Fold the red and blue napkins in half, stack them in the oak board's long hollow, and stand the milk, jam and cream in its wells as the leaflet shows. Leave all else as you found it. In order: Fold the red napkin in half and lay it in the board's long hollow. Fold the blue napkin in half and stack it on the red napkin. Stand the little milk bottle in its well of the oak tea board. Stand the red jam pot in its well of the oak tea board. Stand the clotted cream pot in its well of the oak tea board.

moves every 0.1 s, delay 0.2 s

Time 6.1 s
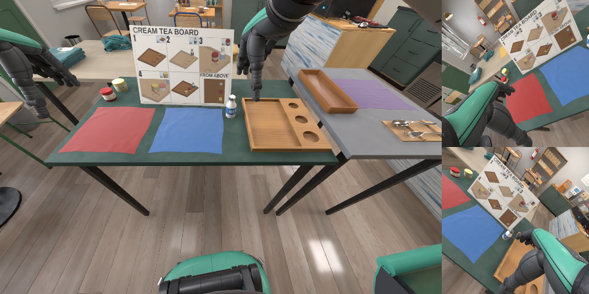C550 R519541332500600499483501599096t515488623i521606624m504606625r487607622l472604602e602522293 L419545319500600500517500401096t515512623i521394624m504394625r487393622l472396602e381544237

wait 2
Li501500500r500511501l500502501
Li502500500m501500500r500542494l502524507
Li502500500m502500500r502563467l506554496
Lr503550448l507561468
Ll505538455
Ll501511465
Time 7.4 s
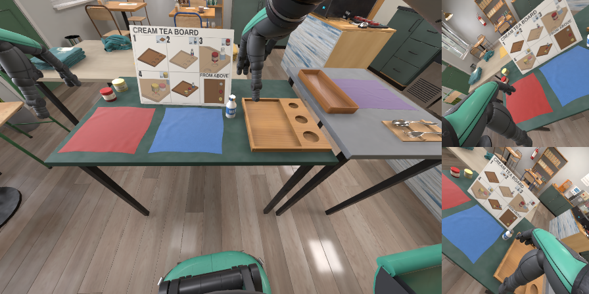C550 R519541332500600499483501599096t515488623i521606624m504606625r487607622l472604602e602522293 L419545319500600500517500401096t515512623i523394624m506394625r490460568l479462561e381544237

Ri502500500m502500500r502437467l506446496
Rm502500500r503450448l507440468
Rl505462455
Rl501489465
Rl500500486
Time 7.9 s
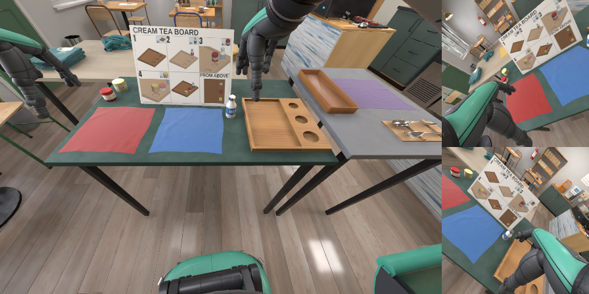C550 R519541332500600499483501599096t515488623i523605624m506606625r490540580l478541586e602522293 L419545319500600500517500401096t515512623i523394624m506394625r490460566l478461559e381544237

Rr500501495l500501494
B502502501
B505509502
B511518504
B516528506
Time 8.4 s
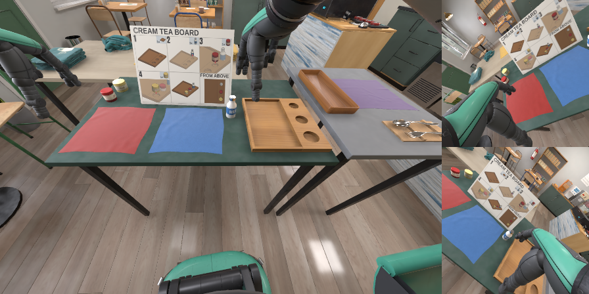C550 R519541333500600499483500599096t515488623i523606624m506606625r490540567l479539560e602522293 L419545319500600500517500401096t515512623i523394624m506394625r490460566l478461559e381545238

B521536508
B526543510
B529548511
B532553512
L499500500 B533556513
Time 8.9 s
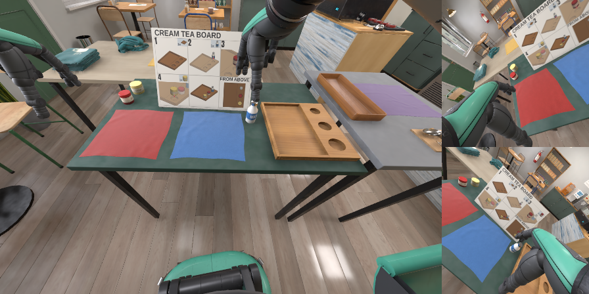C550 R519541332500600499483500599096t515488623i523606624m506606625r490540566l479539560e605522292 L419545319500600500517500401096t515512623i523394624m506394625r490460566l478461559e384545237

B534558514
B535558514
R500499499 B535558513
B533555513
B530551512
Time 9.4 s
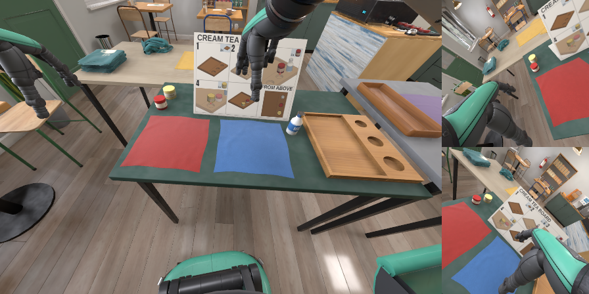C550 R519541333500600499483501599096t515488623i523606624m506606625r490540566l479539560e606522291 L419545319500600500517500401096t515512623i523394624m506394625r490460566l478461559e385544237

B527545511
B523539509
B518531507
B514523505
B509514503
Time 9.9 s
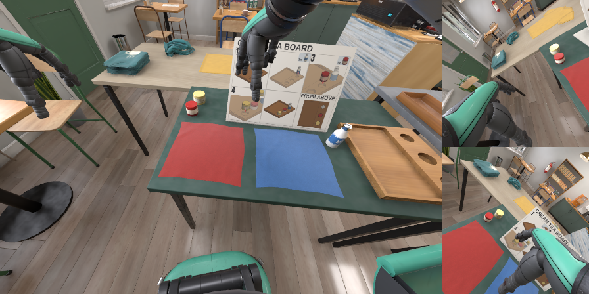C550 R519541332500600499483501599096t515488623i523606624m506606625r490540566l479539560e605522292 L419546319500600500517500401096t515512623i523394624m506394625r490460566l478461559e384544237

hold
hold
hold
hold
hold
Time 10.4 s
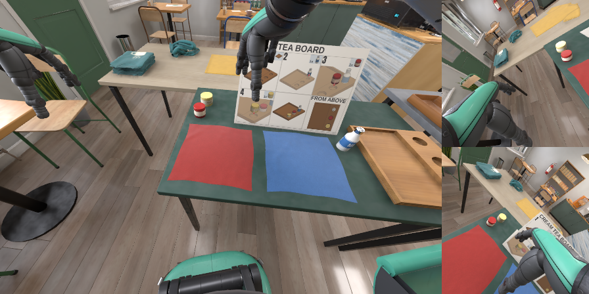C550 R519541332500600499483501599096t515488623i523606624m506606625r490540566l479539560e602522293 L419545319500600500517500401096t515512623i523394624m506394625r490460566l478461559e381544237

hold
hold
hold
R500500500500497500500t500503501i500494501m500497500 L504500499500504500500t500497501i500506501m500503500
R499502502500494500500t500509501i500488501m500491500 L507501499500509500500t500491501i500512501m500509500
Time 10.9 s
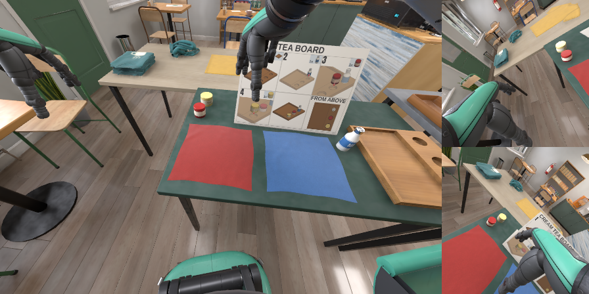C550 R519541332500600499483501599096t515488623i523606624m506606625r490540566l479539560e602522293 L419545319500600500517500401096t515512623i523394624m506394625r490460566l478461559e381544237

R498504504500491500500t500512501i501486501m500488500 L510503498500513500500t500488501i501514501m500512500
R498505504500489500500t500511500i501488500m500488500 L513504498500515500500t500489500i501512500m500512500
R498506505500488500500t500511500i500490500m500488500 L516506497500517500500t500489500i500510500m500512500
R497508506500488500500t500506500i500496500m500489500 L519507496500518500500t500494500i500504500m500511500
R496510507500488500500t500507500i500497500m500495500 L522509496500519500500t500493500i500503500m500505500
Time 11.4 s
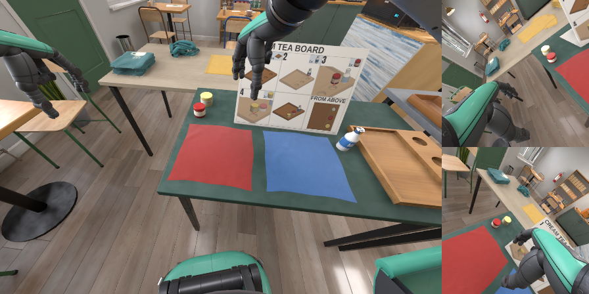C550 R518543334500600499469501595074t515501624i524588626m506592625r490540566l479539560e603524292 L424547319500600500496500400074t515499624i524412626m506408625r490460566l478461559e381545237

R496511508500488500500m500499500 L524510496500518499500
R496513508500487500500t500516499i499492499m500495499r500500498l500501498 L526511496500518499500t500484499i499508499m500505499r500500498l501500499
R496514509500487501500t500502500i500499500m500499500r500500499l500501500 L528512496500518500500t500498500i500501500m500501500r499500500l501500500
R495515509500488501500m500499500 L530514495500518500500
R494516510500488500500r500500501 L532515494500518499500r500500501l500500501
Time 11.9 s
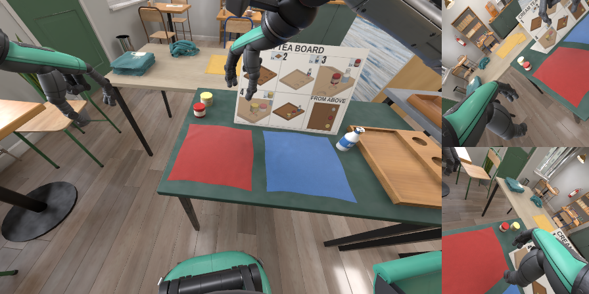C550 R516549338501600499447501585051t515515624i523580625m506583625r490540565l478539559e604528292 L436552317500600500463500407051t515485624i523420625m506418625r490460565l479461559e382549238

R494516510500487500500 L532515494500518500500
R494517510500487500500 L533515495500519500500
R494518511501488501500e497506502 L534515495500519500500
R494518511500488501500 L534516494500518499500
R495517511500488500500 L534516494500518499500
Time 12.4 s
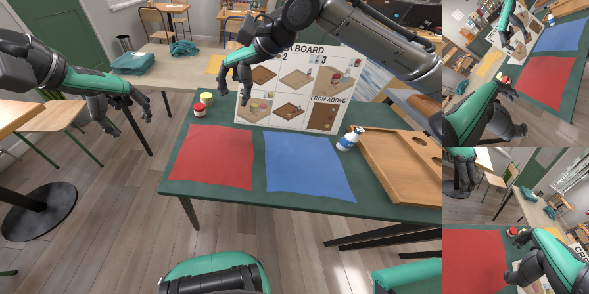C550 R513558344500600499429501570058t515511624i524583626m506583625r490540566l478540560e604533293 L454561314500600500433500426058t515489624i524417626m506416625r490460566l479461560e387555244

R494518510500487500500 L534517494500518500500
R494518511501487500500 L533517494500518500500
R494518511501488501500 L533516494500518500500
R495516510500488501500 L532515495500518500500
R495516509500488500500 L530515495500518500500
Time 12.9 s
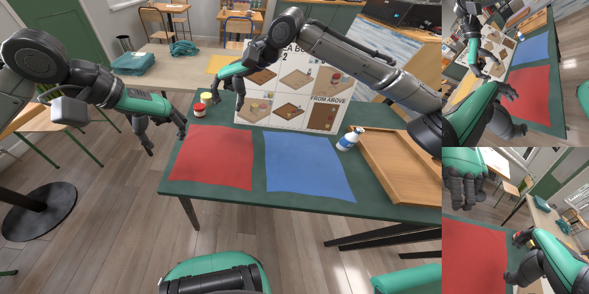C550 R509568350500600500415500552058t515511624i524583626m506583625r490540566l478540560e600537295 L472570312500600500412500452058t515489624i524417626m506416625r490460566l479461560e394562253

R495515509500488500500 L528514495500518499500
R495515508500487500500 L527514495500518499500
R496513508500487500500 L525512495500518500500
R496513507500488500500 L522511496500518500500
R496512506501489500500 L520511497500516500500
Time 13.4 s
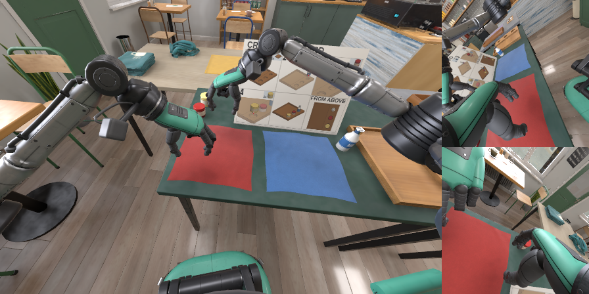C550 R507577355500600499405500531058t515511624i524583626m506583625r490540566l478540560e595542298 L488578309500600500401500484058t515489624i524417626m506416625r490460566l479461560e404567261

R497511506501490500500 L518511497500514499500
R497510505500492500500 L515510497500511499500
R498508504500495500500 L512508497500507500500
R499504501 L507504498500503500500
L502501499500501500500
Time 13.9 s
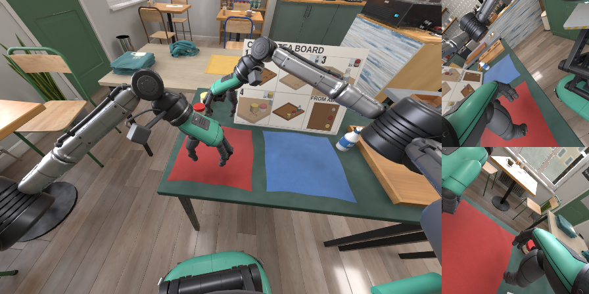C550 R505583358500600500401500513058t515511624i524583626m506583625r490540566l478540560e588545300 L497583308500600500401500510058t515489624i524417626m506416625r490460566l479461560e413569267

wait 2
R500500500
hold
R500501500t500497500i500502500m500503500 L500501500t500503500i500497500m500498500
R501509500t500496500i500504500m500504500e502500499 L500508500t500504500i500496500m500496500
R502519500 L501517501
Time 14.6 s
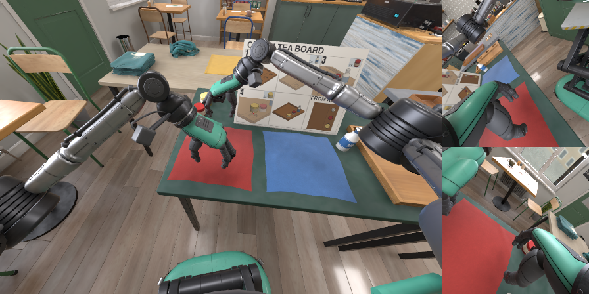C550 R505584358500600500401500512058t515511624i524583626m506583625r490540566l478540560e588546301 L499584308500600500401500512058t515489624i524417626m506416625r490460566l479461560e414569268

R503526501 L501525501
R503530501t500499500 L501528501
R502529500 L500528500
R501524499 L500523499
R500517500 L500517500
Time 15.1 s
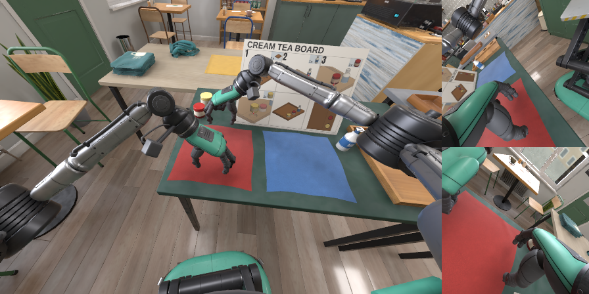C550 R506595358500600500401500512065t515507624i524587626m506587625r490540566l478540560e588549300 L499594308500600500401500512065t515493624i524413626m506412625r490460566l479461560e414573265

R500510500 L500511499
R500505499 L500505499
hold
L500501500500500501500m501500500
Li500499500
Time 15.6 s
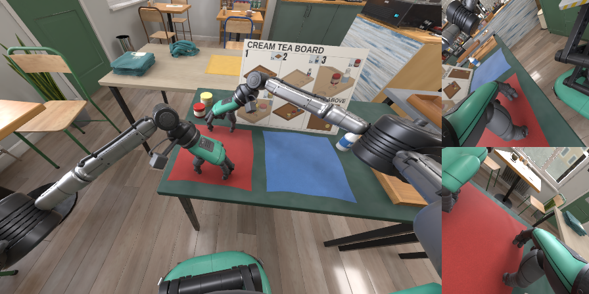C550 R506603358500600500401500512066t515506624i524587626m506587625r490540566l478540560e588553299 L499602308500600500401500512065t515493624i524413626m506413625r490460566l479461560e414576262

Lm501500501
hold
hold
R499499500
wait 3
R500500500 L500502499
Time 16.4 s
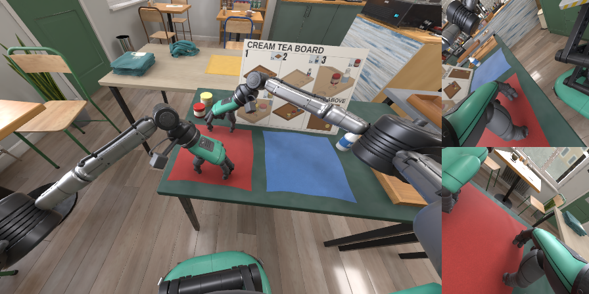C550 R506603358500600500401500512066t515506624i524587626m506587625r490540566l478540560e588553299 L499602308500600500401500512066t515493624i524413626m506413625r490460566l479461560e414576262

R500501500
R500502500
R500503500
R500503500 L499502499500500500500
hold
R501503500m500501501 L500502500
Ri500501500 L500502500
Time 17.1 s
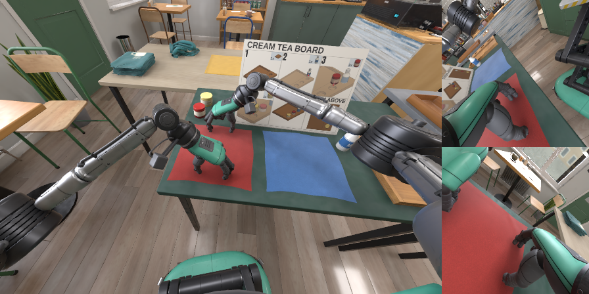C550 R506604358500600500401500512065t515506624i524587626m506587625r490540566l478540560e588553299 L499602308501600501401501512066t515493624i524413626m506413625r490460566l479461560e414576262

hold
Lm500499500
Rm500502501
hold
Lt500501500
Rt500505500i500496500m500495500 Lt500495500i500505500m500505500
hold
R500503500500499500500t500505500i500496500 L500502500500500500500
Rt500505500i500495500m500495500 Lt500495500i500505500m500505500
Ri500495500m500495500 L499503500m500505500
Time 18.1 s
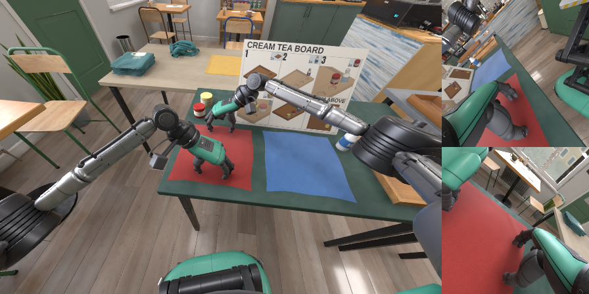C550 R506604358499600501401499512062t515508624i524585626m506586625r490540566l478540560e588553299 L499602308501600501401501512063t515492624i524414625m506414625r490460566l479461560e414576262

Rt500505500i500495500m500495500 Lt500495500i500505500m500505500
Ri500495500 Lm500505500
Rt500505500i500495500m500495500 L500502500t500495500i500505500m500505500
R501504500t500505500i500494500m500495500 Lt500494500m500505500
Rt500506500i500494500m500495500 Li500505500m500505500
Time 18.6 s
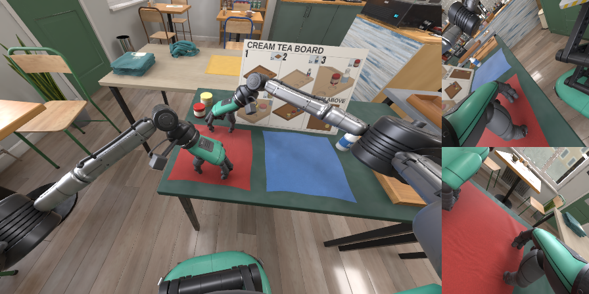C550 R506604358499600501401499512056t515509624i524578626m506582625r490540566l478540560e588553299 L499602308501600501401501512058t515491624i524416626m506420625r490460566l479461560e414576262

Ri500494500m500495500 L499503500t500495500m500505500
R501503500i500493500m500495500 Lt500495500i500505500m500505500
Rt500505500i500498499m500495500 Li500505500m500505500
R501504500t500505500m500495500 Lt500495500i500505500m500506500
R501504500499500500500t500505500m500495500 Lt500495500i500505500m500501500
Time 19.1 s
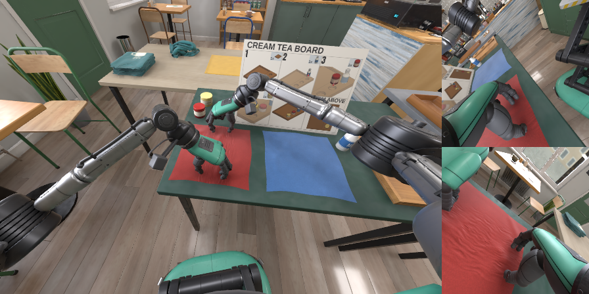C550 R506604358499600501401499512047t515513624i524574626m506575625r490540566l478540560e588553299 L499602308501600501401501512051t515489624i524420626m506425626r490460566l479461560e414576262

Rt500505500m500494500 L499502500t500495500i500506500
Rt500506500 L499503500t500495500i500506500
R500503501m500494500 Lt501495500i500506500
Rt500502500m500494500 Lt500495500i500503500
R501503500500500499500i500501500m500494499 Lt500495500i500502499
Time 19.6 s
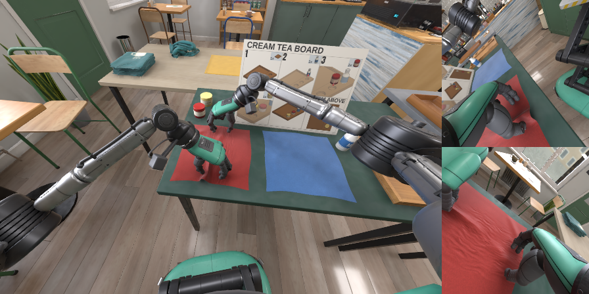C550 R506604358499600500401499512041t515515625i524573625m506570626r490540566l478540560e588553299 L499602308502600501401501512044t515484624i524424626m506426626r490460566l479461560e414576262

R501504500t500502500m500498499 L499503500t500494500
Rt501509499i499497500m500496498r500500499l501500499
Rt501516497i499493499m500494497r500500497l501500497 L501502500t500494500
Rt502520496i499492499m500492497
Rt501518496i499493499m500494498r500500497l500500497 Lt500493499
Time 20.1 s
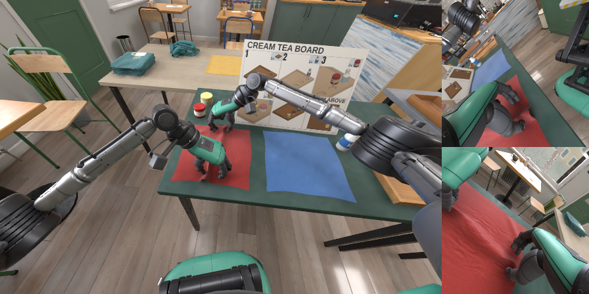C550 R506604359500600500401500512036t515518625i524573625m506565625r490540566l479540560e588553299 L499602308501600501401501512040t515481625i524426625m506426626r490460566l479461560e414576262

R500502500499500500500t501511497i500494499m500495499r500500497l500500498 L500502500t500492499
Rt500506499i500494499m500496500r500500497l500500498
R502503501m500496500r500500497l501501498
Rt500504500i499495499m499496500r500500497l501501498 Lt500494500
Rt500504499i499494499m499496499l500501498
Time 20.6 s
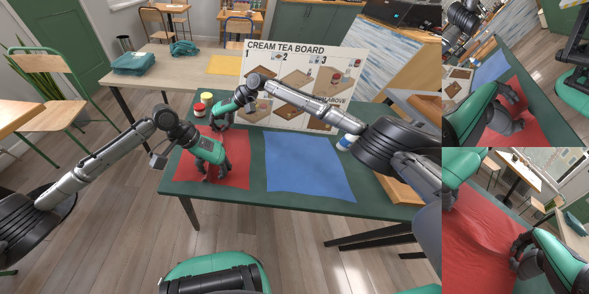C550 R506604358500600500401500512006t516539620i523564624m506555622r490540561l479540555e587553299 L499602308501600501401501512037t515478625i524426625m507426626r490460566l479461560e414576262

Ri499494499m500496499r500501498l500500498 Lt501494500
R501503500t500504499i500494499m500496499l500500498 L501503500t501493499
Rr499501499l500501498 L501503500500499501500t501492499
R501504500t500505499i500495499m500496499r499501499 L501502500
Rm500495499
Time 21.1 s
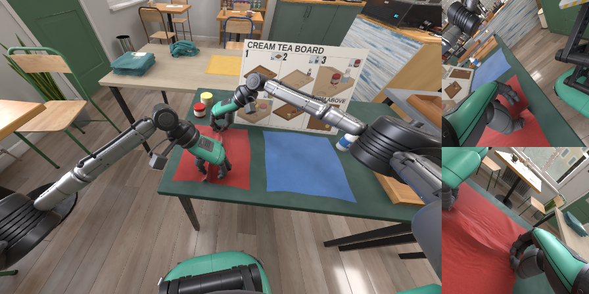C550 R506604358500600500401500512000t517541621i523559624m506552622r491541558l479541552e587554299 L499602308501600501401500512035t515477625i524426625m507426626r490460566l479461560e414576262

Rt500506498i499495499r500501499 Lt500495500
Rm499494498r500502499
Rt500507498i499495499 L500502500t500496500
R502503501500500500500i500495499 Lt500495500
R502504501 Lt500494499
Rt500507498i499494499m500495498 Lt500493499
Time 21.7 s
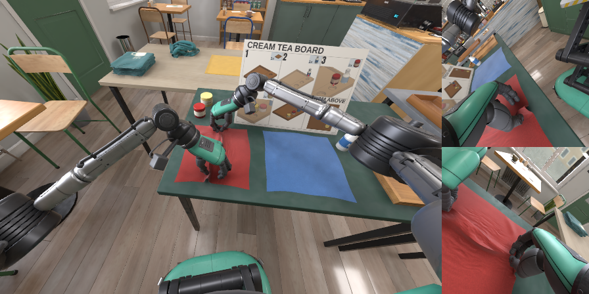C550 R505604358499600500401499512000t517542621i523557624m505550623r490543556l478542551e587554299 L499602308500600501401500511027t515469625i524427625m506426626r490460566l479461560e414576262

R501504500m500495498 Lt500493499
Rt499508497i499494498m500494498 Lt500493499
Rt499509497i499494498 L501503501t500492499
R502503501i499494498m500494497 L500502501t500492499
R502503500499500500500 L501502500499500500500t500491499
Ri499493498m500494497 L501502500500500501500t500491499
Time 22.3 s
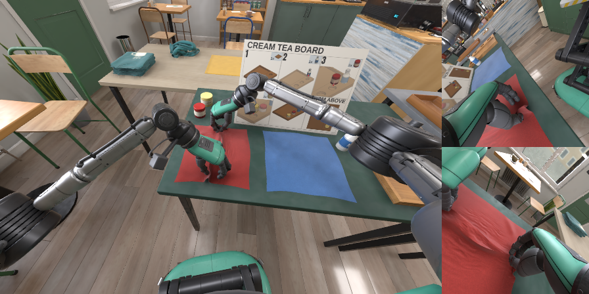C550 R505604359499600500401499512000t517542622i523556624m505548624r490543556l478542551e587554299 L498602309499600501401499511025t515467626i524427625m507426626r490460566l479461560e414576263

R501504500t499510496 Lt500489498
Lt500489498
Rt499510496m499493497 L501502500
R502503500
L500501500t500496499
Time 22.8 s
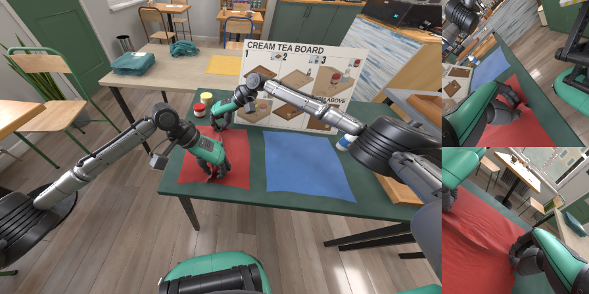C550 R505604359498600499401499512000t518542622i523555625m506548624r490543556l478542551e587554299 L498602308498600501401498511016t515458625i524427625m506427625r490460566l479461560e414575263

Lt500496499
Lt500497498i500501500m500502499
Lt501491496i499504500m500505499r500500498l500500498
Lt502486493i499508499m500508498r500500497
Lt502487494m500507498r500500497l501500497
Ri499493498 Li499507498r500500497
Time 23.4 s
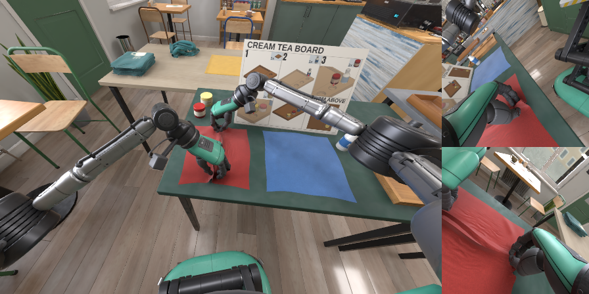C550 R505604359498600499401499512000t518543622i523555625m505547624r490543556l478542551e587554299 L498602308499600501401499511007t515451622i524428625m506429625r490460565l479461559e414576262

L499501500m499503499r500500497l501499497
Lr500500497
Rt499510496i499493497 L500501500r500500497l500500498
Lr500500497l500500498
Lt501496499l500500498
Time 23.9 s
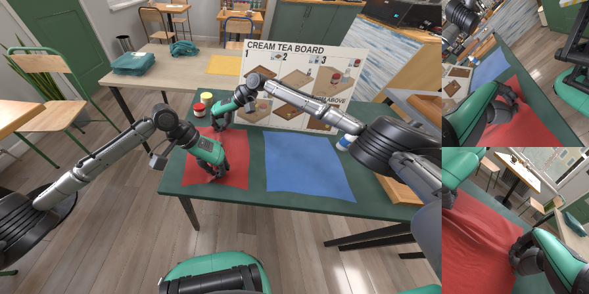C550 R505604359498600499401499512000t518543622i523555625m505547624r490543556l478542551e587554299 L498602308499600501401498511000t516444619i523432624m506433624r490460560l479460554e413576262

Rm500494497 Lr500499498l500499498
R501500500 L500497500
R501494500500499499500 L500491500499499500500r500499499l500499499
R501485499500498499500 L500483500r499499499l500499499
R501477499501497499500 L501477500500498499500
R503472499501497499500 L503473499500498499500r500499499
R505470499 L505470499r500498499
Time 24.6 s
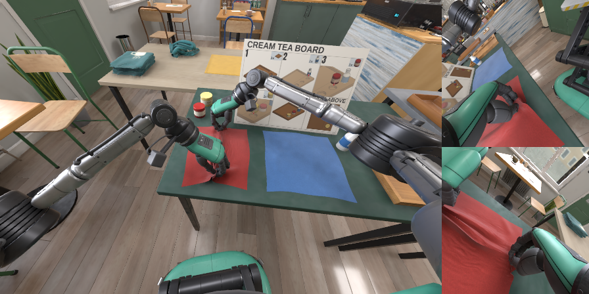C550 R505601358499600499401500510000t518543622i523552624m506547624r490543556l478542551e587552299 L498598308499600500400499510000t516444620i523431624m506433624r490459557l478459552e413574263

R509467499 L508467499499499500500
R514464497 L512464499
R517462497e512483498 L515462498500501500500
R518461497500501500500 L516461498
R519462497 L517461498499501500500
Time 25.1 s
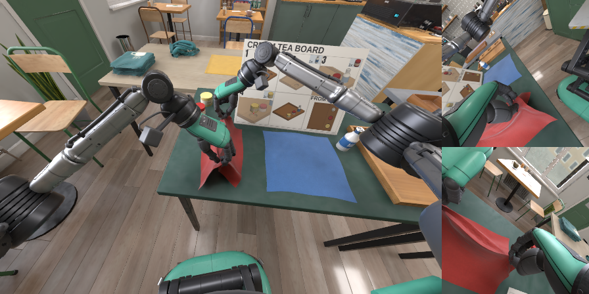C550 R509584358500600500400500508000t518544622i524553624m506546624r490543556l478542551e590547299 L502582308500600500400500507000t516444620i523431624m506433624r490457556l478458551e417569269

R519461497499501499500 L517461498499501500500
R518461497499501499500 L517461497500502500500
R518461497500502500500 L516461497e516473516
R519462497 L516462498500501500500e510465514
R518463497500501500500 L516463498500501499500e506459512
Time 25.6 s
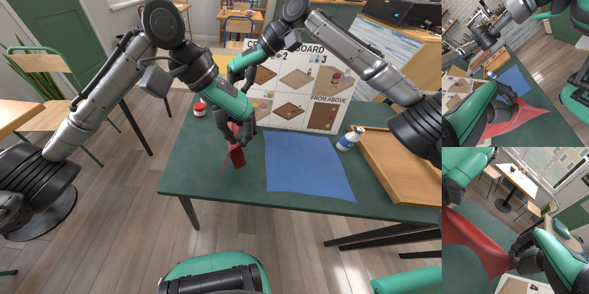C550 R519563357501600500400501509000t518544622i524553624m506546624r490543556l478542551e595538298 L511560307499600499401499510000t516444620i523431624m506433624r490457556l478458551e426559280

R516466498 L514466498e506463509
R513473498499501499500 L511472499500501500500e507471507
R508482498 L508481499e505481504
R503492499 Le502492501
R500497500
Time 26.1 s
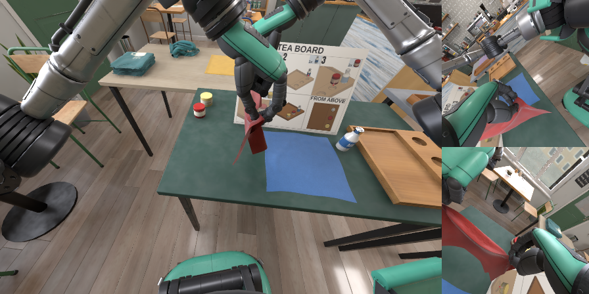C550 R528545356500600500401500512000t518544622i524553624m506546624r490543556l478542551e598531297 L518542306499600499401499512000t516444620i523431624m506433624r490457556l478458551e431540286

hold
hold
hold
hold
hold
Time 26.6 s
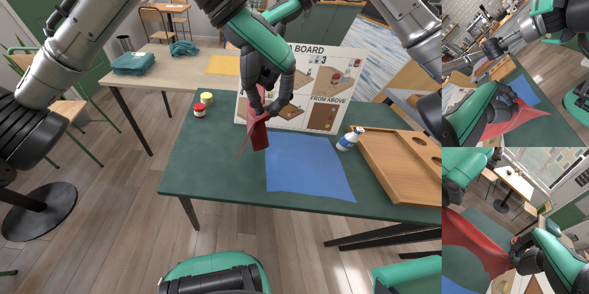C550 R529543356501600499401501512000t518544622i524553624m506546624r490543556l478542551e597530297 L519540306499600499401499512000t516444620i523431624m506433624r490457556l478458551e431538286

hold
hold
hold
hold
hold
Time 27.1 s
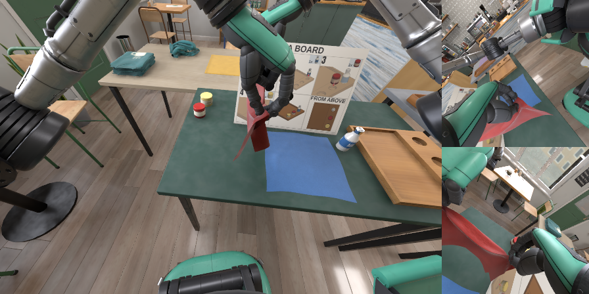C550 R529543356501600499401501512000t518544622i524553624m506546624r490543556l478542551e597530297 L519540306499600500401499512000t516444620i523431624m506433624r490457556l478458551e431538286

hold
B499497500
B497493500
B495488501
B494483501
B493479501
B491476501
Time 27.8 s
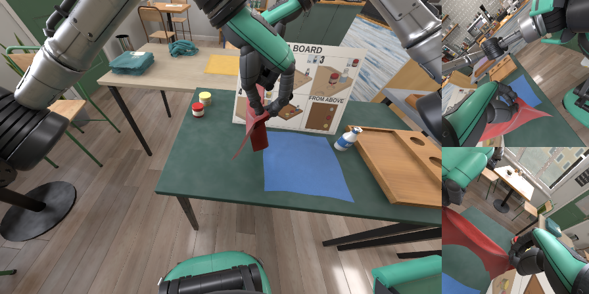C550 R529543356501600499401501512000t518544622i524553624m506546624r490543556l478542551e598530297 L519540306500600499401500512000t516444620i523431624m506433624r490457556l478458551e432538286

B489472501
B488468501
B487465501
B486462502
B485458502
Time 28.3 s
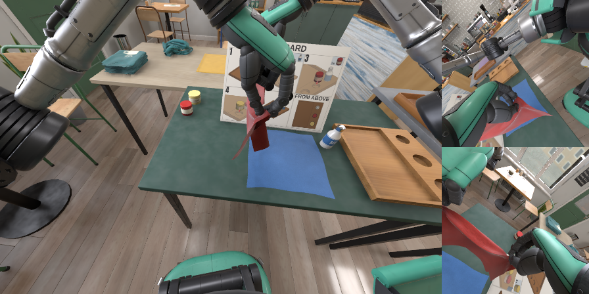C550 R529543356501600499401501512000t518544622i524553624m506546624r490543556l478542551e598530297 L519540306500600499401500512000t516444620i523431624m506433624r490457556l478458551e432538286

B484455502
B483453502
B482451502
B481450502
B480448502
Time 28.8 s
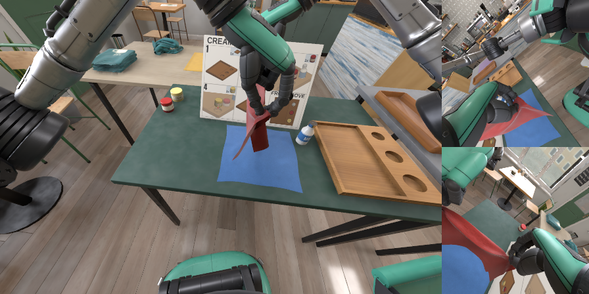C550 R529543356501600499401501512000t518544622i524553624m506546624r490543556l478542551e597530297 L519540306499600499401500512000t516444620i523431624m506433624r490457556l478458551e431538286

B480447502
B480446502
B480446502
B480446502
B480446502
